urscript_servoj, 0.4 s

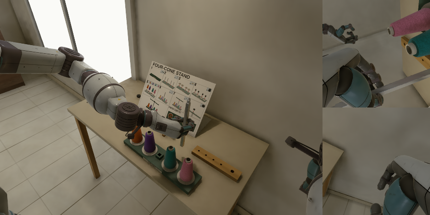R joints 88 68 -79 90 66 -49 28, 776 -497 242, -1 -1 -100, 100 0 -1, 20, tips 24 30 133, 25 87 135, 9 54 93. L joints 76 35 -93 119 -19 -58 8, 670 -57 225, 94 17 -31, -18 98 1, 9, tips 21 -42 153, 34 -71 155, 9 -71 155. Torso joints 520. Base. Camera 204 -492 789, 49 62 -61, 79 -61 1
servoj([1.5277, 1.1901, -1.3839, 1.5647, 1.1532, -0.8562, 0.4913]) # right
rq_move(211) # right
set_thumb([0.024, 0.030, 0.133]) # right
set_index([0.025, 0.087, 0.135]) # right
set_middle([0.009, 0.054, 0.093]) # right
servoj([1.3231, 0.6072, -1.6249, 2.0813, -0.3287, -1.0179, 0.1362]) # left
rq_move(236) # left
set_thumb([0.021, -0.042, 0.153]) # left
set_index([0.034, -0.071, 0.155]) # left
set_middle([0.009, -0.071, 0.155]) # left
set_torso([0.520])
set_base([0.000, 0.000, 0.0000])

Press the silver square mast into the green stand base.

servoj([1.5259, 1.1886, -1.3852, 1.5622, 1.1527, -0.8552, 0.4910]) # right
set_thumb([0.024, 0.029, 0.133]) # right
set_middle([0.009, 0.054, 0.092]) # right
servoj([1.2285, 0.7111, -1.6729, 2.2572, -0.4586, -1.1039, 0.1381]) # left
rq_move(255) # left
set_thumb([0.023, -0.057, 0.148]) # left
set_index([0.032, -0.063, 0.152]) # left
set_middle([0.008, -0.064, 0.151]) # left
set_base([0.000, 0.000, 0.0002])
